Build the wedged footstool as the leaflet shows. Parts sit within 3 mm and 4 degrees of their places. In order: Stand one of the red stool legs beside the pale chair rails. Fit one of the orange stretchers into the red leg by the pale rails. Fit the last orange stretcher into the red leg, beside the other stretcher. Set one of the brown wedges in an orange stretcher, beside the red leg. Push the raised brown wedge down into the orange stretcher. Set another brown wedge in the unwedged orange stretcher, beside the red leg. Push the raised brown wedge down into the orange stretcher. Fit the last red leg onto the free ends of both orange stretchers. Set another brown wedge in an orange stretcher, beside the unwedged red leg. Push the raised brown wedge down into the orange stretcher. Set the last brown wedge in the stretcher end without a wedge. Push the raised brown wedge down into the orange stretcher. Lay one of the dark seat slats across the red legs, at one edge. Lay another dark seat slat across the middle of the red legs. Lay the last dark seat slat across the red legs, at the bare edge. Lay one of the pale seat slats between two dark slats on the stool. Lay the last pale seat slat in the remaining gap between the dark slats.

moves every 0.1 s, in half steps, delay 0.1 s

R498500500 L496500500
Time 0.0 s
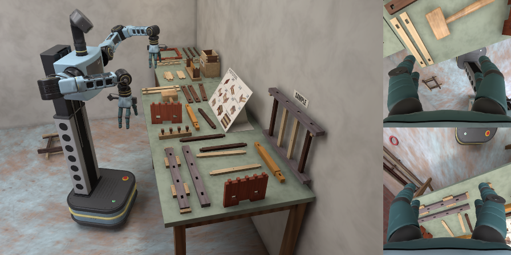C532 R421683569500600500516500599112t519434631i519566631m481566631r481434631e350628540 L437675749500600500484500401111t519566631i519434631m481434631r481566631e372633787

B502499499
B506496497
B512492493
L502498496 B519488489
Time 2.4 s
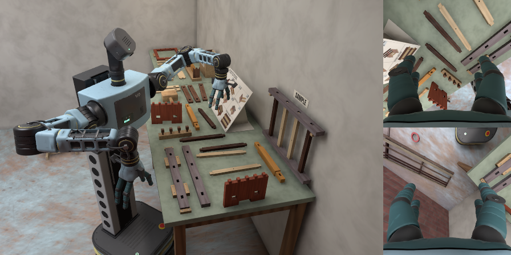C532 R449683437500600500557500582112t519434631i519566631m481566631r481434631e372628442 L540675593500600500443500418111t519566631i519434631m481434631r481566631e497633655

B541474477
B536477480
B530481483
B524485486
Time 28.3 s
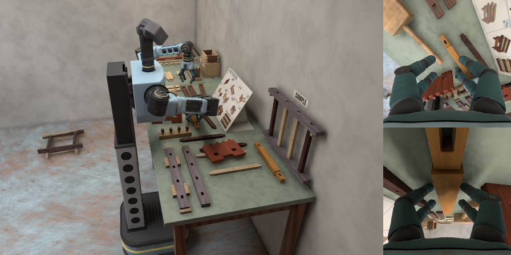C532 R502744675488585552403500477047t519468631i519531631m481531631r481468631e521670576 L494692713500600500592500460041t519529631i519471631m481471631r481529630e421653727

hold
hold
Rt500512500i500489500m500489500r500512500
hold
Rt500512500i500489500m500489500r500512500
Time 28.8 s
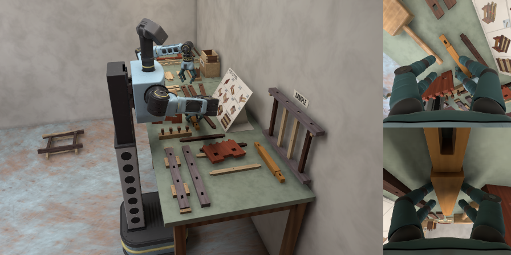C532 R503744675488585552403500477032t519476631i519524631m481524631r481476631e521669576 L494692713500600500592500460041t519529631i519471631m481471631r481529630e421653727

Rt500506498i500491498m500491498r500510497
Rt500517493i500474489m500475489r500526488
Rt500525488i500462479m500462479r500538478
R500488498t500521491i500466483m500467483r500533483
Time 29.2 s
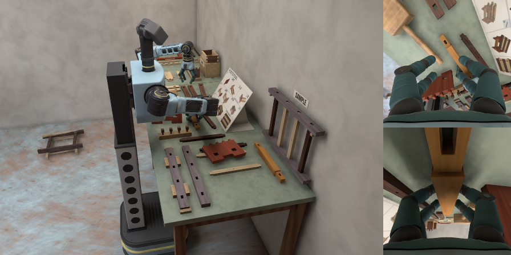C532 R502744675488585552403500477024t518481630i519521630m481521630r481480630e521670576 L494692713500600500592500460041t519529631i519471631m481471631r481529630e421653727

R500466498t500523489i500463479m500463479r500536479
R504436502t500522490i500464481m500465481r500535481
R512404505t500520491i500467483m500467483r500532483
R520400499
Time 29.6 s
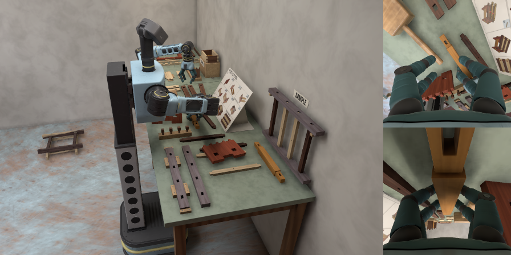C532 R503738676488585552403500478023t519481630i519521630m481520630r481481630e522666575 L494692713500600500592500460041t519529631i519471631m481471631r481529630e421653727

R525426484t500523489i500463479m500464479r500536479
R511458457t500525487i500460475m500460475r500539475
R479482429t500526487i500458474m500459474r500541474e526476446
R454492417e524476446
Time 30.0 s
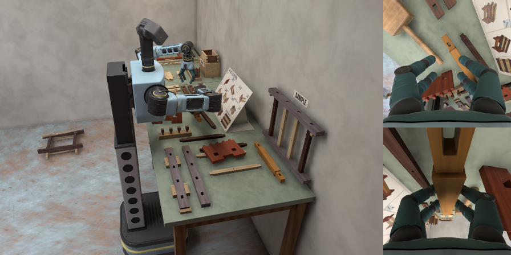C532 R506728673488585552403500478023t519481629i519521630m481520630r481481630e526661570 L494692713500600500592500460041t519529631i519471631m481471631r481529630e421653727

R447496424i500458473
R456498443
R472500466
hold
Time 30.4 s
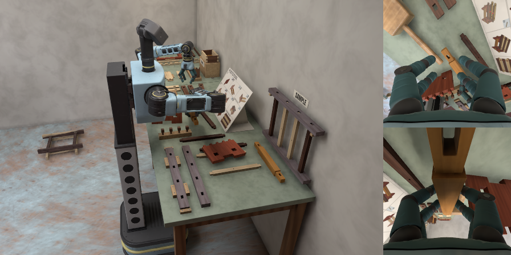C532 R499727662489585552403501478023t519481629i519520630m481520630r481481630e528658563 L494692712500600500592500460041t519529631i519471631m481471631r481529630e421653727

hold
hold
hold
B501499500
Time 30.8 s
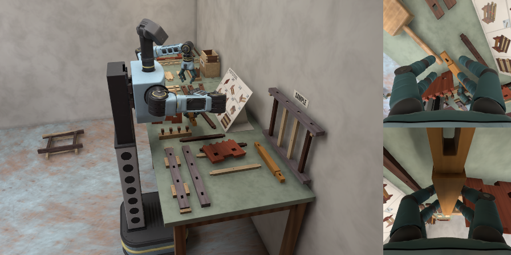C532 R498727661488585552403500477023t518481630i519520630m481520630r481481630e528658563 L494692713500600500592500460041t519529631i519471631m481471631r481529630e421653727

B507493499
B517482498
B528471498
B535465497
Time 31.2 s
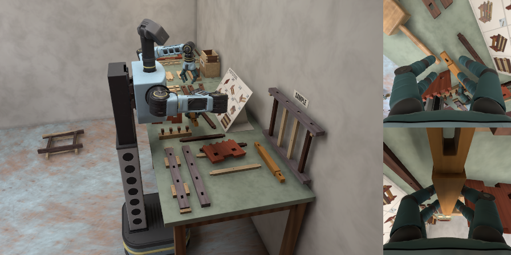C532 R507727654489585551402501478023t518481630i519520630m481520630r481481630e536658557 L503692706500600500591499459041t519529631i519471631m481471631r481529630e429653722

B535464497
B529470497
B518481498
hold
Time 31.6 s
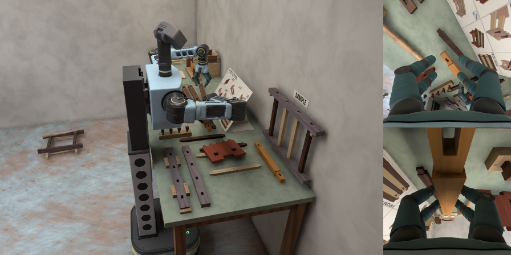C532 R522727644488585552402500479023t519481630i519520630m481520630r481481630e550658547 L519692696499600500591501459041t519529631i519471631m481471631r481529630e443653712

Rm500458473r500540474
hold
hold
hold
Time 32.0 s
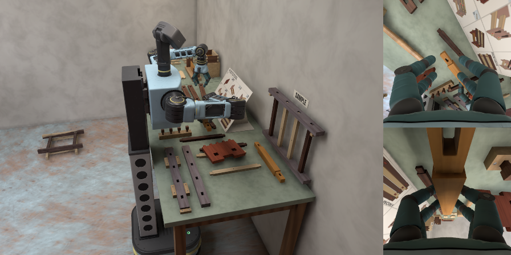C532 R520727646489585551402500479023t519481630i519520630m481520630r481481630e549658547 L516692698500600499591499459041t519529631i519471631m481471631r481529630e443653712

hold
hold
hold
hold
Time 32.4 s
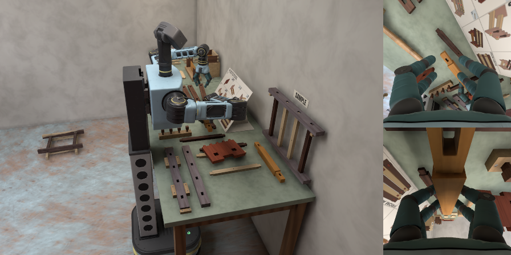C532 R521727645489585552402500479023t519481630i519520630m481520630r481481630e550658547 L517692697500600500591500459041t519529631i519471631m481471631r481529630e444653712

hold
hold
hold
hold
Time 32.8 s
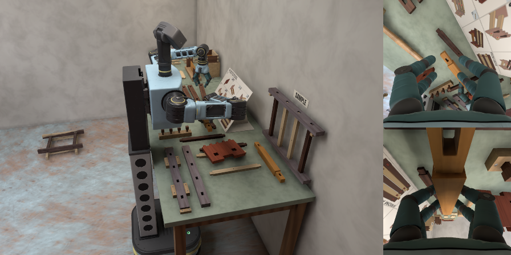C532 R521727645489585552402500479023t519481630i519520630m481520630r481481630e550658547 L517692697500600500591500459041t519529631i519471631m481471631r481529630e444653712

hold
R505488480 Lt500502500i500498500m500497500r500502500
R513476459
R527460426500500500500
R537446401498500500500 L499498492
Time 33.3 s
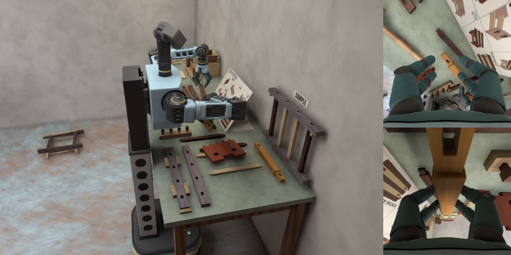C532 R522726642489585552402500479023t519481630i519520630m481520630r481481630e551656542 L517692697500600500591500459044t519530631i519470631m481469631r481530630e444653712

R546434381498502500500e511448377 L502498476500504500500
R549428368498502500500e498442362 L507498451500508500500
R550424362498502500500 L514498417500516500500
R550424360496500500500 L520500388500522500500
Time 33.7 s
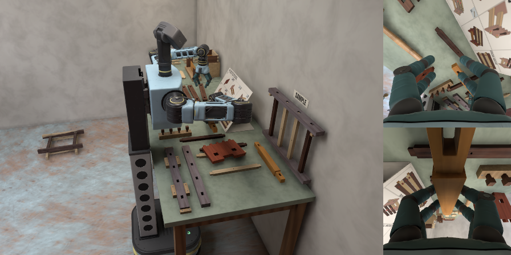C532 R529716625490585551402500480023t519481630i519520630m481520630r481481630e552648521 L518692693500600500590500457044t519530631i519470631m481469631r481531630e446652713

R552424358t500525488i500458472m500458472 L526500362500526500500
R550426358496500500500 L527500348500528500500
R548432354 L529500340500530500500
R546438350496502502500 L529500336498530498500e641442486
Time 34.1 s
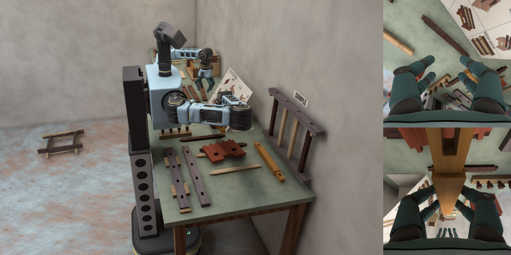C532 R537705603490586549402500480023t518481630i519520630m481520630r481481630e544644498 L522692673500600501583501445044t519530631i519470631m481469631r481531630e462646715

R541446347 L528500334498530500500e654440471
R537454343496502502500 L528500334498530500500
R531466339 L529502336498530500500
R527478336496500500500 L529502336498532500500
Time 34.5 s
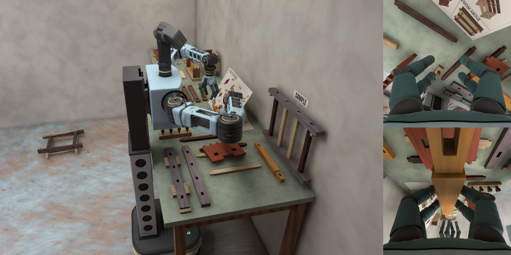C532 R545696577490587548402499481023t519481630i519520630m481520630r481481630e527645477 L528692645500600501572501431044t519530631i519470631m481469631r481531630e486637709

R520488334 L529502336498532498500
R514494333496500500500 L528500334498532498500e638466386
R508496333496502500500 L528502334496530498500
R502498333 L528500334496530498500
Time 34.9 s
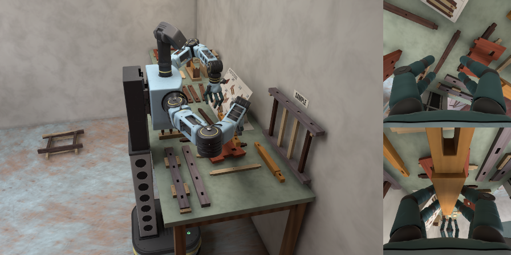C532 R548695554491588547402499482023t519481630i519520630m481520630r481481630e506649465 L532693623500600501561501421044t519530631i519470631m481469631r481531630e509631692

R498498334496502500500e378528474 L527502336496530498500
R492500334496502502500e389528484 L529500336498532498500
R490504334e399526491 L529500338498532498500
R485514337496502502500e410526498 L529500338498532498500
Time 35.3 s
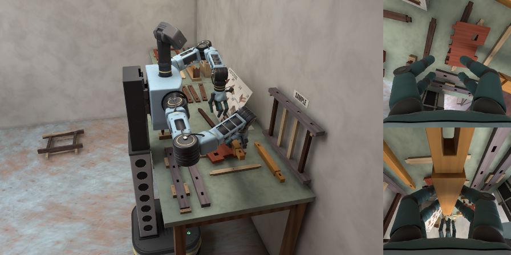C532 R548695529491589546401499483023t518481630i519520630m481520630r481481630e488653461 L537693598500600501548501412044t519530631i519470631m481469631r481531630e523630669

R483530341 L527504340496530498500
R481548347496500500500 L525512348496528498500
R482566363496500500500 L521534374496524498500
R484578383 L518556407498518498500
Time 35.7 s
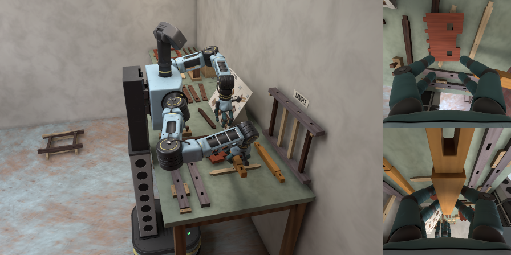C532 R546701502491589545401498483023t519481630i519520630m481520630r481481630e476656462 L542695571499600501532501405044t519530631i519470631m481469631r481531630e528633646

R486574411496500500500 L510568443498512498500
R488562437e490506503 L506564472
R491540463 L501544490
L498524498
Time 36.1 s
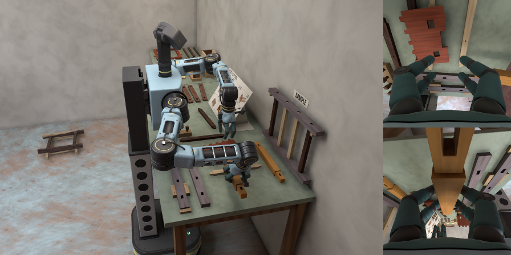C532 R545712490491589544401498483023t518481630i519520630m481520630r481481630e473656462 L543704564500600501527501404044t519530631i519470631m481469631r481531630e529638638

hold
L498502502
L498500502
hold
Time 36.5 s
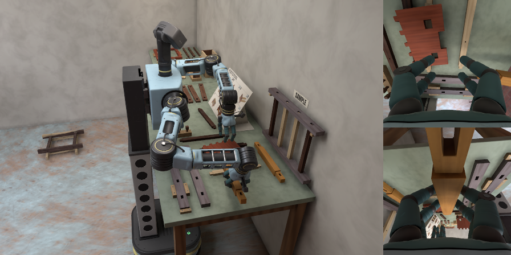C532 R545713488491590543401498484023t518481630i519520630m481520630r481481630e473656462 L543706564500600500527500404044t519530631i519470631m481469631r481531630e529639638

Rt500524489
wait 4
R496496506 L498498504
hold
hold
hold
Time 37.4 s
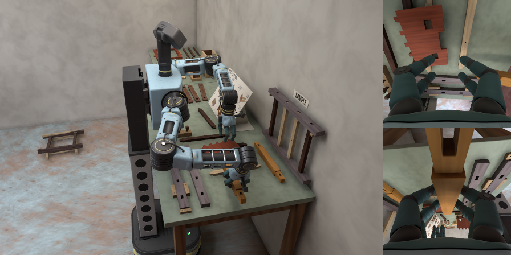C532 R545713489491590543401498483023t518481630i519520630m481520630r481481630e473656462 L544706564500600500527500404044t519530631i519470631m481469631r481531630e529638639

hold
L496478502
L496458502
L496442502
L496442502
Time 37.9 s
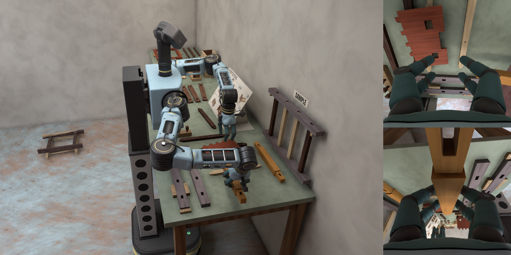C532 R545713489491590543401498484023t518481630i519520630m481520630r481481630e473656462 L544701564500600500527500404044t519530631i519470631m481469631r481531630e528636639

L498456502
hold
hold
hold
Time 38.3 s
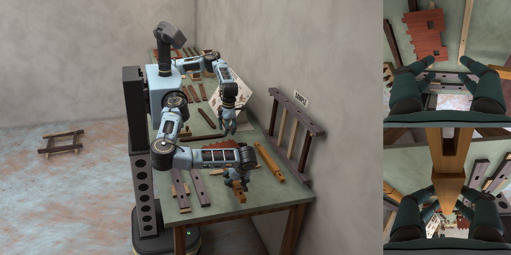C532 R545713489491590543401498484023t518481630i519520630m481520630r481481630e473656462 L544696564500600500527500404044t519530631i519470631m481469631r481531630e528634639

hold
hold
B498500496
B494501485
B488503469
